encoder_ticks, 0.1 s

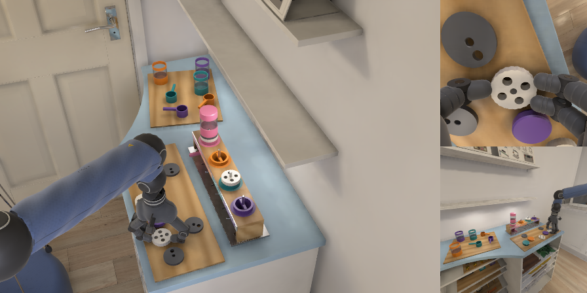R joints 112 76 -126 118 -71 -1 -14, 582 -521 15, 4 6 -100, -80 59 1, 48, tips 0 -38 162, 15 33 160, -15 32 160. Torso joints 642. Camera 363 -1403 1152, 31 68 -66, 90 -43 -1
3321,2916,618,3386,1238,2036,1887,48,0,-38,162,15,33,160,-15,32,160,642

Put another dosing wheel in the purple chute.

3328,2918,626,3387,1223,2052,1890,33,0,-24,156,15,22,157,-15,23,157,642
